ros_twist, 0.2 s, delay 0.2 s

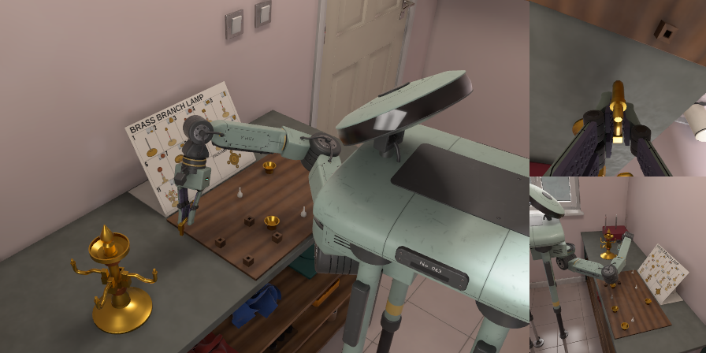R 657 54 953, -10 37 -92, -97 -24 1, 9. Base. Camera -133 840 1903, 45 -67 -59, -82 -57 2

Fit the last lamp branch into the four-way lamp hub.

twist: {linear: {x: 0.071, y: 0.259, z: 0.044}, angular: {x: 0.02, y: -0.02, z: 0.37}}
gripper: {position: 0.000}
cmd_vel: {linear: {x: 0.000, y: 0.000}, angular: {z: 0.00}}
